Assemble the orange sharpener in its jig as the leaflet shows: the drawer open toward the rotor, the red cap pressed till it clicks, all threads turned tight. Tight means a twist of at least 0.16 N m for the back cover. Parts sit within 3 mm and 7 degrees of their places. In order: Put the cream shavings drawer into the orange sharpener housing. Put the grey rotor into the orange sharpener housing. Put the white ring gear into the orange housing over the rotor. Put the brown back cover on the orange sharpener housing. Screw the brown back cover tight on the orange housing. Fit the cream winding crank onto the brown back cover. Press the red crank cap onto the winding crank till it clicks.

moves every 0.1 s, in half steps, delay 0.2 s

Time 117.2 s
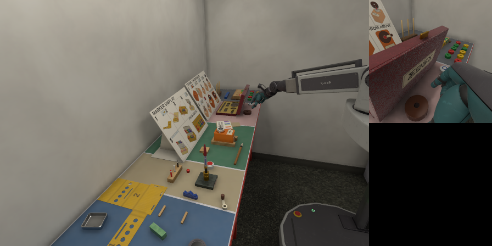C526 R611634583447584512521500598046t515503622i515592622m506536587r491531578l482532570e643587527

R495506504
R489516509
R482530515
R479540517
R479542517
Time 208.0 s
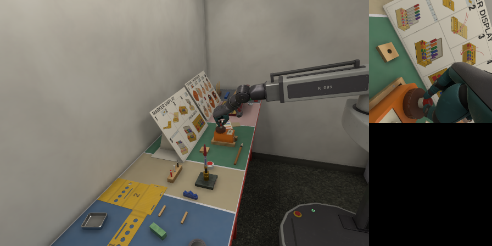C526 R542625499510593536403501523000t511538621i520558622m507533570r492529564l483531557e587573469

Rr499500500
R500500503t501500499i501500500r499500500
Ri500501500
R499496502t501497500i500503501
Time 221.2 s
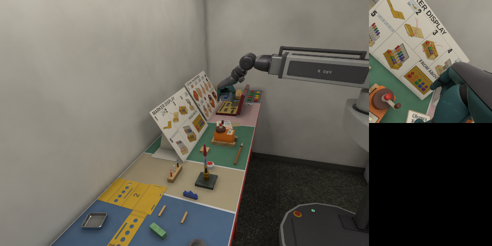C526 R549593507507599516408500540036t515510622i515586623m506536587r491531579l482532570e594545480

hold
hold
hold
hold
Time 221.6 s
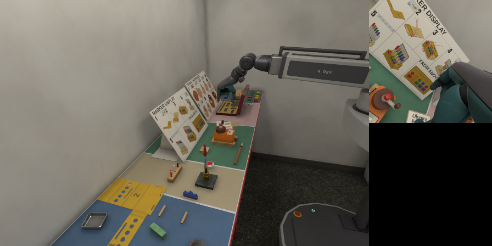C526 R549593507507599516408500540036t515510622i515586623m506536587r491531579l482532570e594545480

done
